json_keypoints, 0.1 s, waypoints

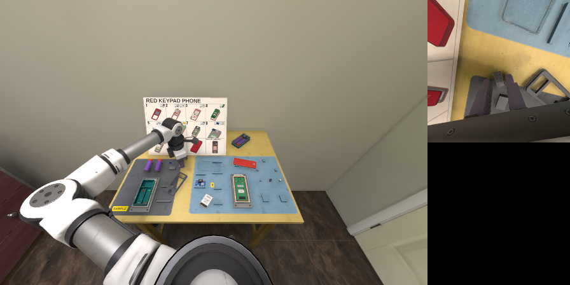R 706 164 21, 0 0 -100, -88 -48 0, 23. Base. Head 0 43. Camera 253 0 586, 73 0 -68, 0 -100 0
{"arm": {"points": [705.8, 163.7, 141.4, 724.5, 174.1, 21.4, 686.5, 153.4, 21.5]}, "base": [0.0, 0.0, 0.000], "head": [0.000, 0.751]}

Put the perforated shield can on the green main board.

{"arm": {"points": [705.9, 163.6, 133.4, 724.6, 173.9, 13.4, 686.4, 153.6, 13.5]}, "base": [-0.5, 0.0, 0.000], "head": [-0.003, 0.751]}
